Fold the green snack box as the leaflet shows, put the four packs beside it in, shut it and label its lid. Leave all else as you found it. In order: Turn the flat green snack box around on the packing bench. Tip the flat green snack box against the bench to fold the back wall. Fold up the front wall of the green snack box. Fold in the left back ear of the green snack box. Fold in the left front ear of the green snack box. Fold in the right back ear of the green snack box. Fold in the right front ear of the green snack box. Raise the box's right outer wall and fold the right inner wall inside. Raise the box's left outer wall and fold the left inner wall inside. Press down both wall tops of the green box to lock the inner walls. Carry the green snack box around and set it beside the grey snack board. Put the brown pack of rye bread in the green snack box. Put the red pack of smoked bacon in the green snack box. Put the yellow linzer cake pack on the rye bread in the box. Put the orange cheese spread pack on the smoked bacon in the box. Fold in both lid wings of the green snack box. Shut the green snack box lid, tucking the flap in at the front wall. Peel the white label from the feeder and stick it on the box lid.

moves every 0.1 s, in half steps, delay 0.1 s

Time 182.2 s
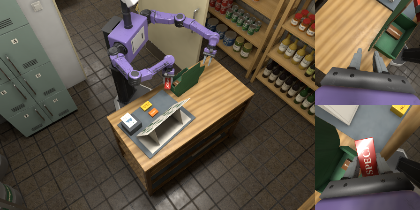C557 R512897564498596471400499504049e452830524 L590879597479587455409500542034e536830675

R578482576501454498500
R576496582500454500500
R569510581500456500500
R568524578501454498500
R573530569501454498500
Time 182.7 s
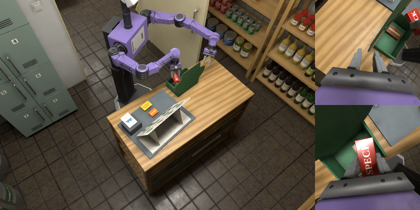C557 R528895580508596472404499471049e465828537 L590879596479587455409500542034e536830675

R583522550501454498500
R588512525501456498500
R586522507501460498500
R574540499501468498500
R549540495499480497500
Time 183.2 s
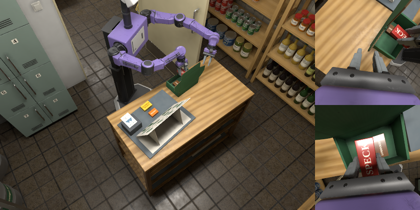C557 R545899589516596476418499442049e473832548 L589879596479587455409500542034e536830675

hold
hold
hold
hold
hold
